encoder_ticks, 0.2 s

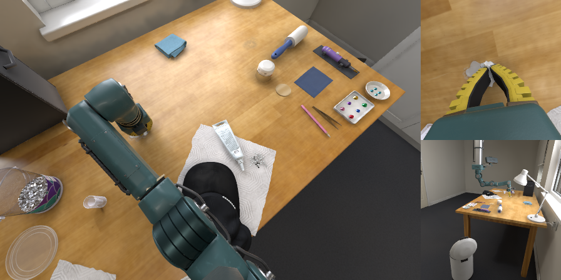R joints -7 31 53 20 -1 -93 7, 578 6 757, 20 0 -98, 1 -100 0, 0. Torso joints 182. Base. Camera 244 -34 1273, 29 -22 -93, -61 -79 0
1966,2400,2656,2278,2032,987,2122,0,182,0,0,2048

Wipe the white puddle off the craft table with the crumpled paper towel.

1970,2406,2648,2276,2031,991,2119,0,182,0,0,2048
